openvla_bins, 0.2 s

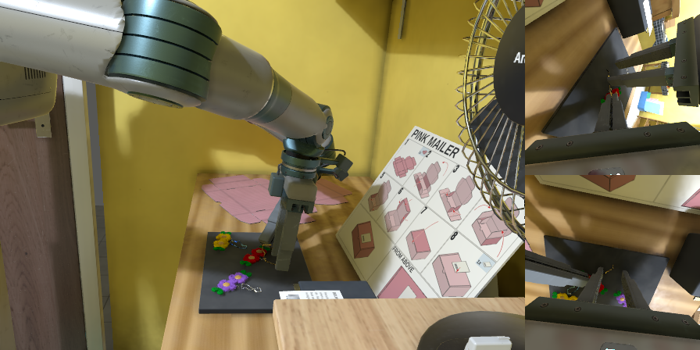R 34 154 795, -17 95 28, 11 30 -95, 43. L 10 130 856, -47 74 -48, -29 -64 -71, 2. Base. Camera 416, 5 -95 -30

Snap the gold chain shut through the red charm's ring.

133 130 129 124 158 112 29 128 128 128 128 128 128 0 128 128 128
